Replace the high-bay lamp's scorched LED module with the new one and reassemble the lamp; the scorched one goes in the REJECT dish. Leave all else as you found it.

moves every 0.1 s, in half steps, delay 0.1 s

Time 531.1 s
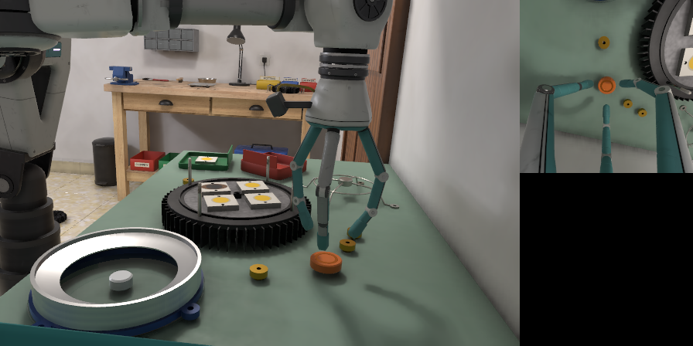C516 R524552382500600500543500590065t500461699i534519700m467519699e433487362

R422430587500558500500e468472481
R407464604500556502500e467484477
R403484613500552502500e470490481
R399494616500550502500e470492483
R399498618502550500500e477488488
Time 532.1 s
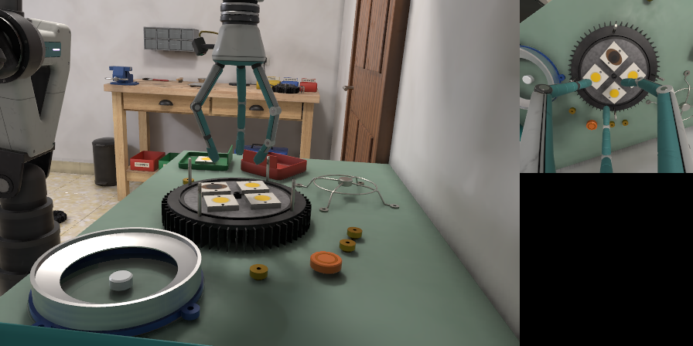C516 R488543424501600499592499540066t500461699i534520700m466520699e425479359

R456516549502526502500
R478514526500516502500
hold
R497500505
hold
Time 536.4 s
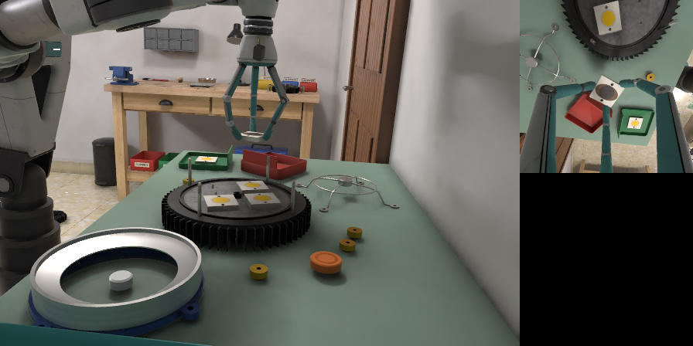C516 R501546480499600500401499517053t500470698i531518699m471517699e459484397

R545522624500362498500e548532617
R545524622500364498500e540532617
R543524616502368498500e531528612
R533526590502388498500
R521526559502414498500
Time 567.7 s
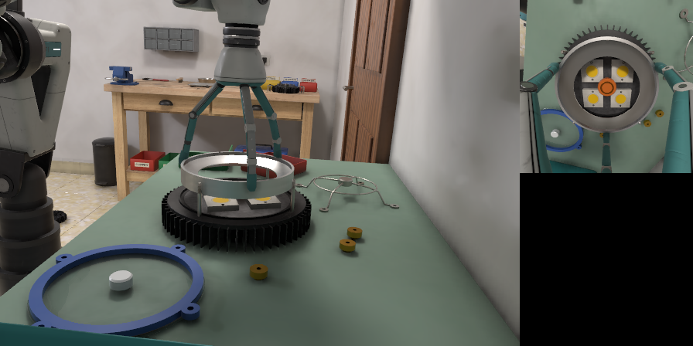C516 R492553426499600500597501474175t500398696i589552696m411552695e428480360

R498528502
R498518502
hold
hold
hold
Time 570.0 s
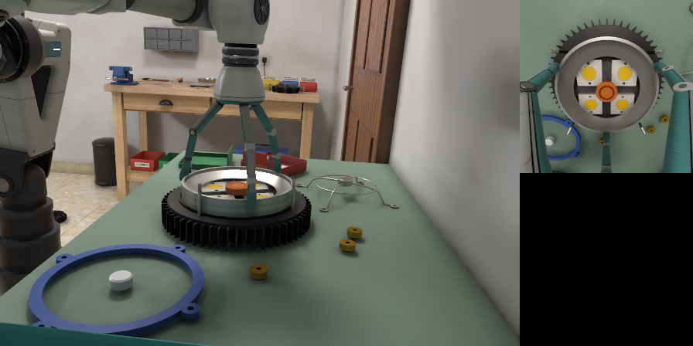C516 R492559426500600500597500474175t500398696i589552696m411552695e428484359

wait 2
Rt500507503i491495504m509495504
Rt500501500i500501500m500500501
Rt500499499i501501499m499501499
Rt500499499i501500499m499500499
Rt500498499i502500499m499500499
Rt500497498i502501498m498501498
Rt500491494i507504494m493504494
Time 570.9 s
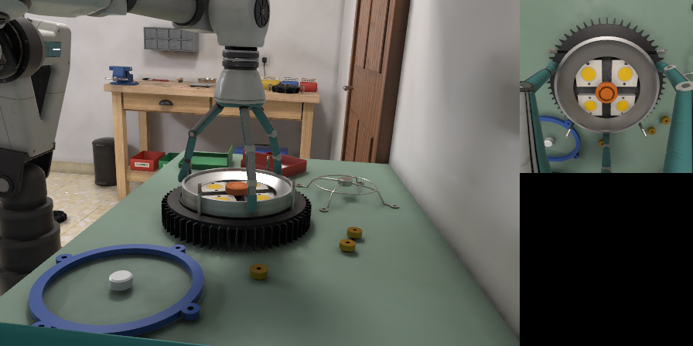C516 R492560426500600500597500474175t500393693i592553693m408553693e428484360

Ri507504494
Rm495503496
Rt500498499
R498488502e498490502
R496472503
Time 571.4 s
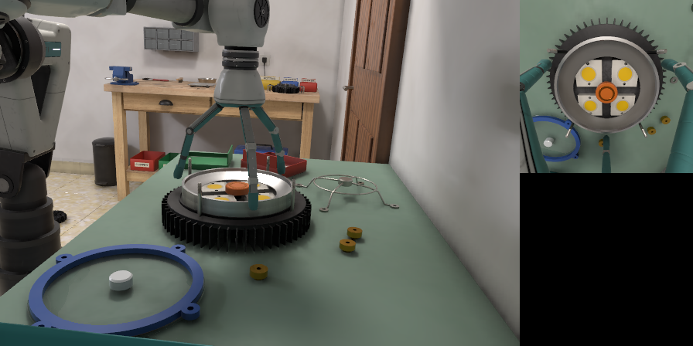C516 R492559426500600500597500474175t500386688i599557688m401557688e428484360

R496444499
R490414492498498500500
R480400469t500507505i496498504m504497504
R464406437t500512508i491495508m509495508
R446430404t500513508i489494508m510494508
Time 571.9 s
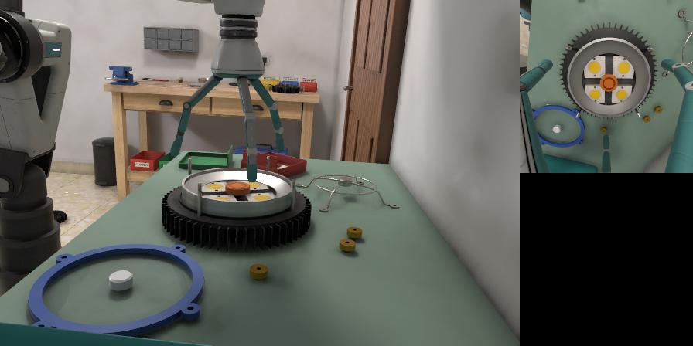C516 R490544421500600499597499475175t500393693i595555691m405555692e423478358

R434460382t500512507i488493508m511494508e395524436
R428484371t500511504i489494505m511494505e384540434
R425496367t500511502i491495503m511494503e381546440
R425500367t500512500i491495501m510494501
R425502367t500511500i490494500m510494500
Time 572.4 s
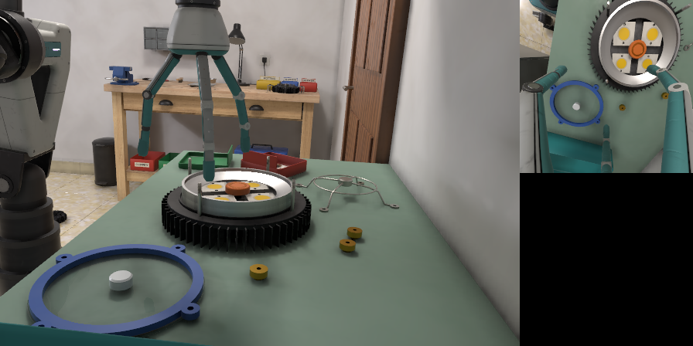C516 R475540395501600500597499475164t500413700i578545700m423544700e400486345

R427506369t500511500i490494500m509495500
R428516371t500511500i490494500m509495500
R435540386498498500500t500511500i490494500m509495500
R449572410t500511500i490494500m509495500
R467588443t500511500i490494500m509495500
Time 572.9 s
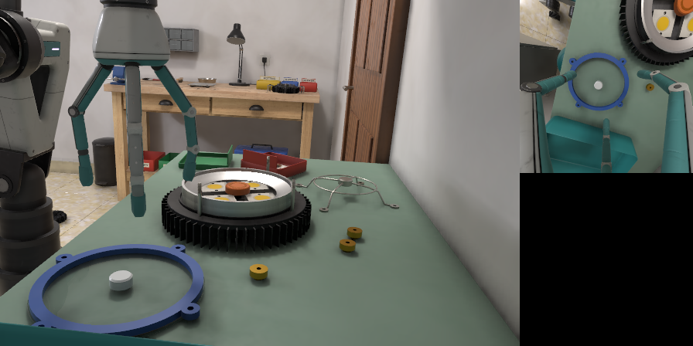C516 R462546369501600500597499475126t500432700i561535700m439535700e378499340

R482582471t500511500i490494500m509495500
R492558491t500511500i490494500m509495500
R496530501t500511500i490494500m509494500
R498510502500500500500t500511500i490494500m510494500
Rt500512500i490494500m510494500
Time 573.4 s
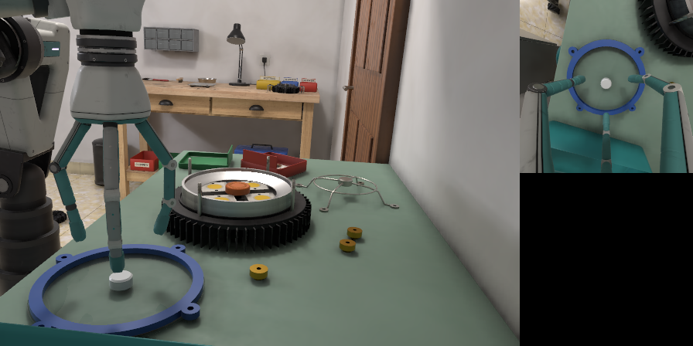C516 R459558365500600500597500476090t500451700i544525700m453527700e373503339

Rt500512500i490494500m510494500
Rt500512500i489494500m510494500
Rt500512500i489494500m511494500
Rt500511500i489494500m511494500
Rt500506500i495497500m511494500
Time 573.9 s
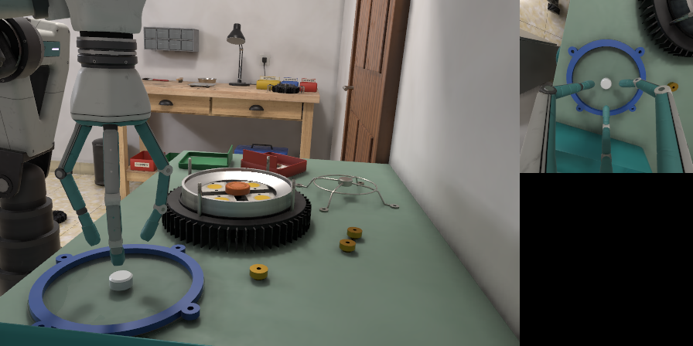C516 R459558365500600500597500476051t500471700i527516700m470517700e373503339

Rt500503500i495497500m505497500
Rt500503499i497498499m502499499
Rt500501500i498499500m501499500
hold
Rt500499500
Rm501500500
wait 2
R496514503
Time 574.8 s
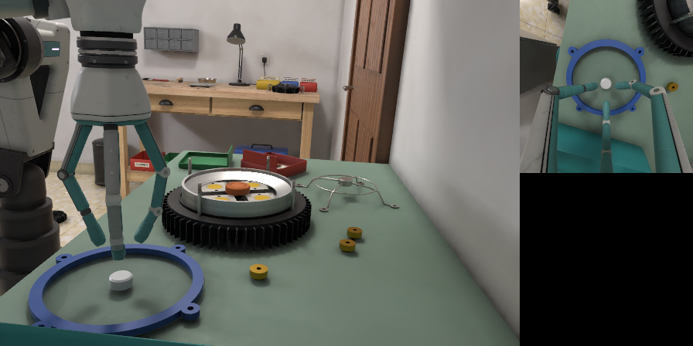C516 R459558365500600500597500476040t500474699i523513700m477513700e373503339

R497534505
R497552505
R496558503
R498550502
R498538502
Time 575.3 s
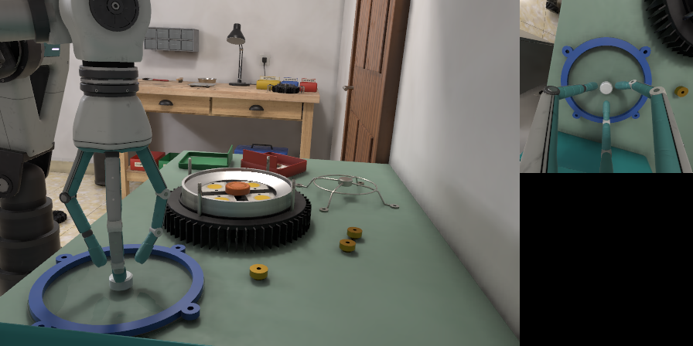C516 R459568365500600500597500476040t500474699i523513700m477513700e371504339

R498520502
hold
R498500502
Rt500502500i497499500m503498500
Rt500508500i492496500m508495500
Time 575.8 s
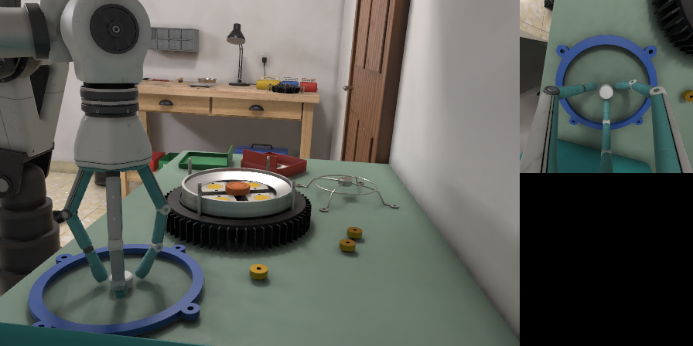C516 R459571365500600500597500476039t500474699i522513700m478513700e371505339

Rt500502500i497498499m504498499
Rt500511497i486492495m514492495
Rt500503500i497498500m504498500
Rt500498501i502501501m498501501
Rt500508498i490494497m511493496
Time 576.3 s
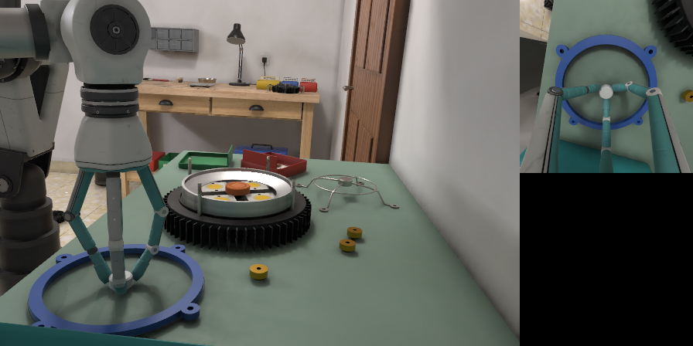C516 R459571365500600500597500476026t500480699i517510699m484510700e371505339

Rt500519493i476486490m525486489
Rt500526490i468481485m533481484
Ri469482485
Rt500524491
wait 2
R498478502
R498456502
R498422502
R499396504
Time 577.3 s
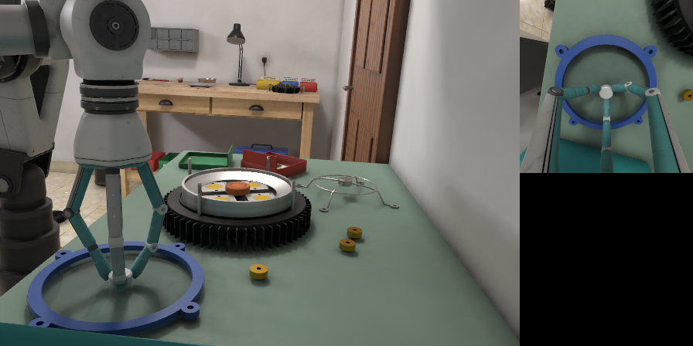C516 R459567365500600500597500476021t500483698i515508698m486509699e371504339

R501374508
R506366519t500523491i469483485m531480485
R521378547
R536402577
R552438604500502500500
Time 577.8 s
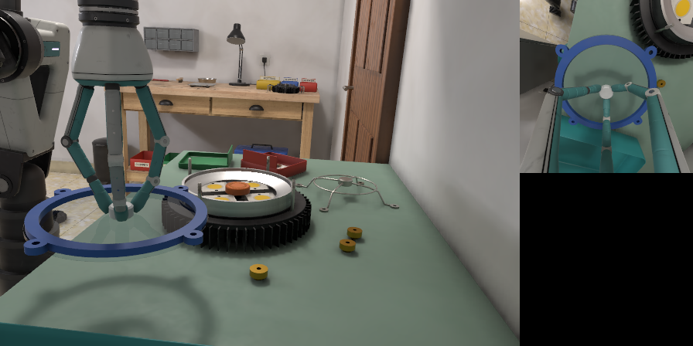C516 R462542371500600500597500476021t500483698i514509698m485509699e381498340

R560468619
R564490627
R564498629e594430536
R566500628
R564498627500502500500
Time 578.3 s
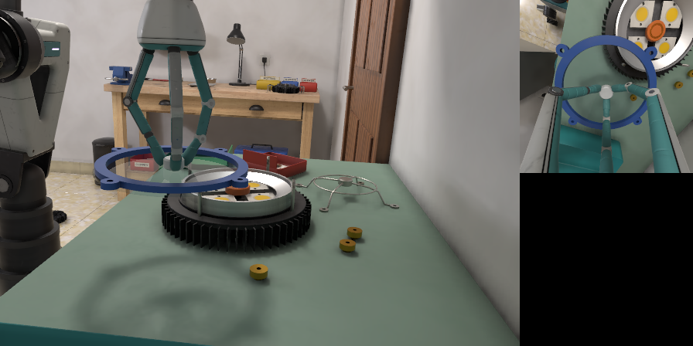C516 R476539396500600500597500475021t500483698i514509698m485509699e402485346

R564498627
R564502627e600462559
R560508619e592468560
R552516604
R536526573
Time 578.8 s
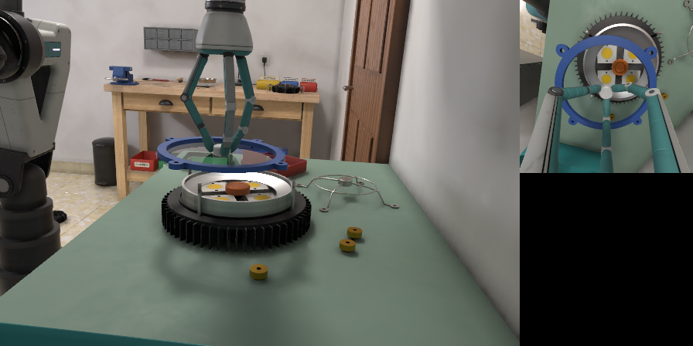C516 R490541421499600499597500474021t500483698i514509698m485509699e423476359

R518532542
R505526515
hold
hold
hold
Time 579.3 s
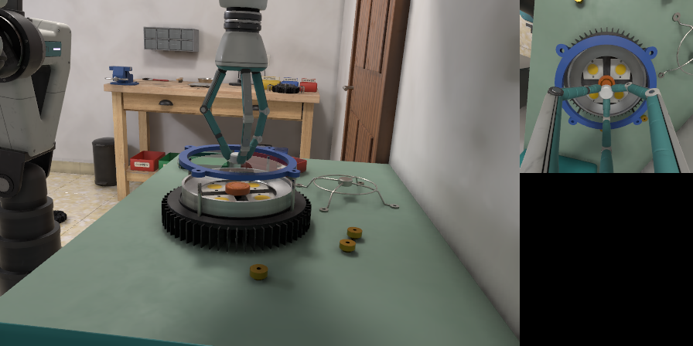C516 R492546426500600500597500474021t500483698i514509698m485509699e427477361

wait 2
R498494502500498500500
R498498502
R499502504
R499506504500498500500
R496508503t500522492i469481484m532480484
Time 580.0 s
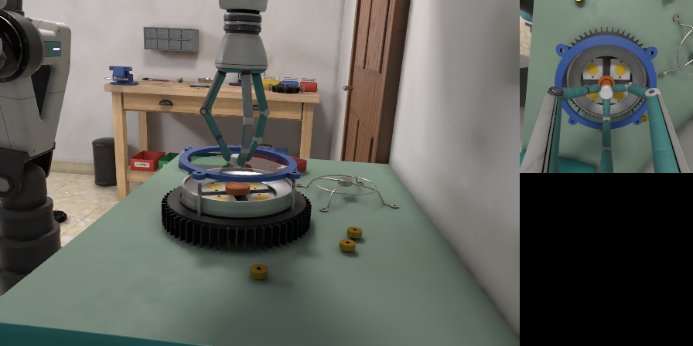C516 R492547426500600500597500475021t500483698i514509698m485509699e428478361

R496510503
R496510503
R498510502
R498510502
R498508502
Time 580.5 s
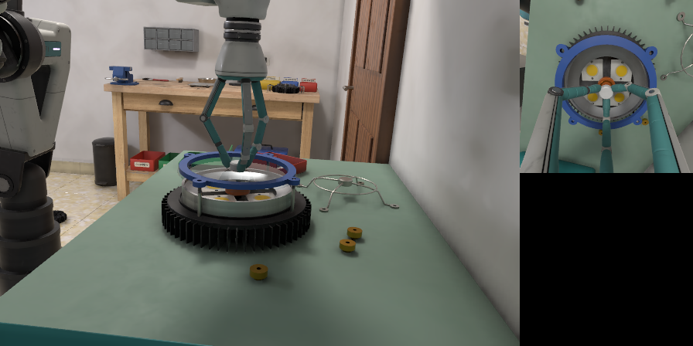C516 R492550426500600500597500475021t500483698i514509698m485509699e428479361

hold
hold
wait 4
R498498500
R498502500
R498506500
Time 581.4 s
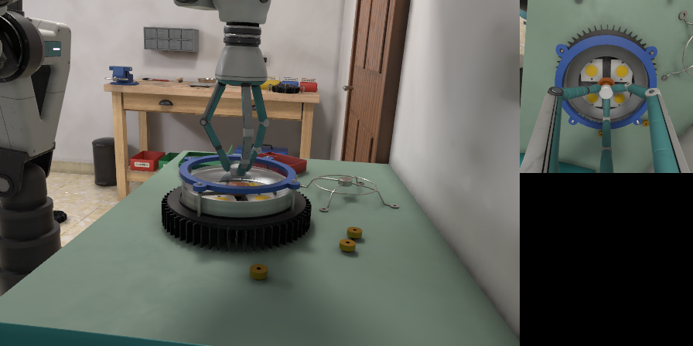C516 R492551426500600500597500475021t500483698i514509698m485509699e428480360

R496508503
R496508503500500498500
R496508503
R498504502
R498502502
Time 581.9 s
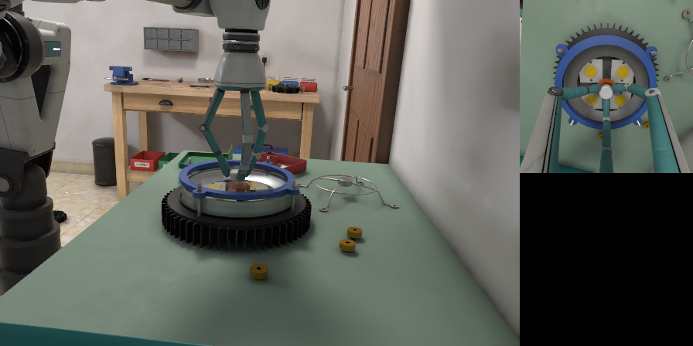C516 R492554426500600500597500475021t500483698i514509698m485509699e428481360

R498498502
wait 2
R498498502t500511497i484491494m516489494
Rt500501500i500500501m500500501
Rt500499500i501500500m499500500
Rt500499500i501501500m499501500
Rt500499499i501501499m499501499
Rt500498500i502501500m498501500
Rt500494500i505503500m495503500
Rt500494501i505503501
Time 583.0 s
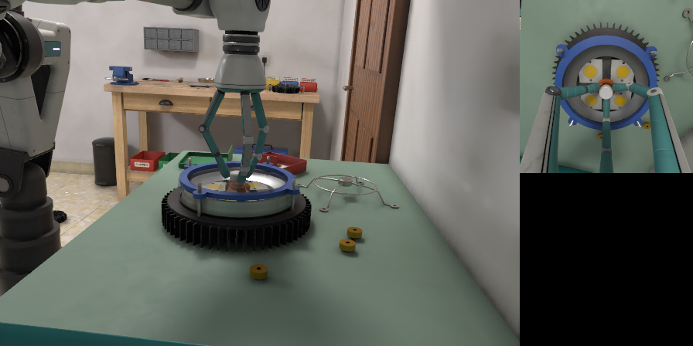C516 R492554426500600500597500475031t500477698i518511699m481511699e428481360

Rt500497501i504502501m496502500
R498488502
R498470502e496484503
R512450512t500501500i497498499m502499500
R536436528t500505499i492495498m508495498
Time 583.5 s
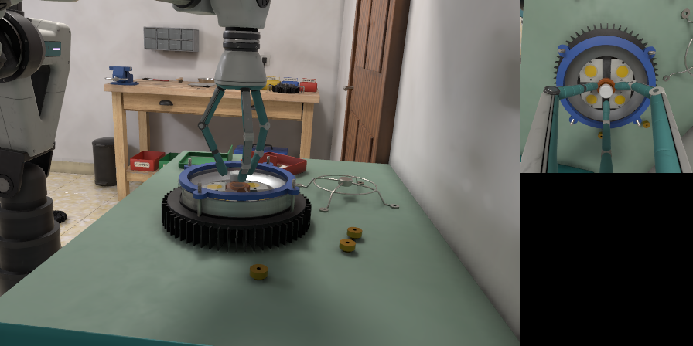C516 R493549426501600500597499475036t500475699i520512699m478513699e428479361

R568444551t500500501i501500500m501500500
R600462569500502500500t500499501m498501501
R619482584i505503501
R628494591500504500500e598496616
R631498592e592498626
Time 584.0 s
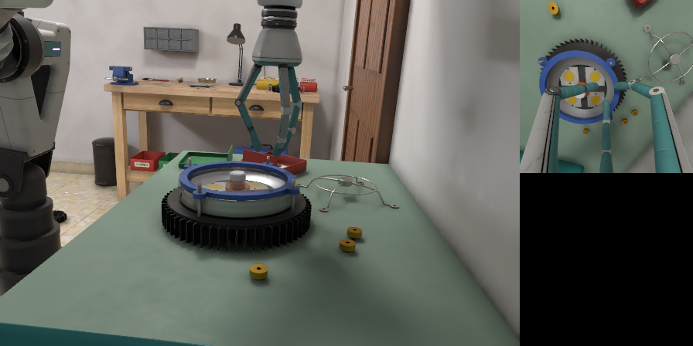C516 R515543441499600500597501474037t500475700i522513699m479512700e444475378

R632498590e587502635
R632498590500502498500
R630502588
R616518581499504496500
R589544563
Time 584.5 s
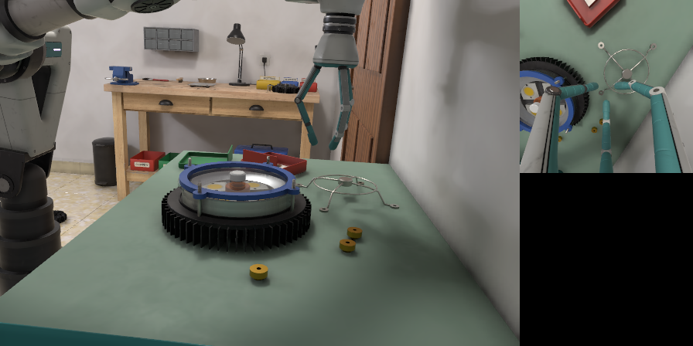C516 R540544457499600500596501473037t500475700i522513699m478512700e462477410

R556554541
R528550519
R511532506
hold
hold
